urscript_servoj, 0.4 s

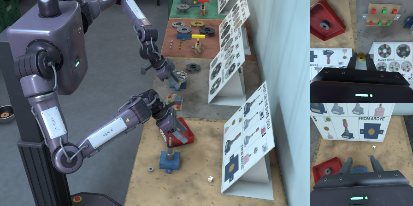R joints 19 26 -38 110 -32 -73 -109, 539 -71 171, 63 7 -77, 10 -99 0, 55. L joints 98 71 -123 126 -42 -43 126, 484 277 184, 61 8 -79, 1 99 11, 27. Torso joints 881. Base. Camera 587 -1157 1082, -12 81 -57, 99 13 -1
servoj([0.3289, 0.4469, -0.6593, 1.9259, -0.5650, -1.2795, -1.8985]) # right
rq_move(127) # right
servoj([1.7117, 1.2375, -2.1464, 2.1963, -0.7288, -0.7524, 2.2028]) # left
rq_move(193) # left
set_torso([0.881])
set_base([0.000, 0.000, 0.0000])

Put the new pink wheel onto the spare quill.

servoj([0.2017, 0.6195, -0.5185, 1.9859, -0.5432, -1.2353, -1.7973]) # right
rq_move(255) # left
set_base([0.000, 0.000, 0.0001])
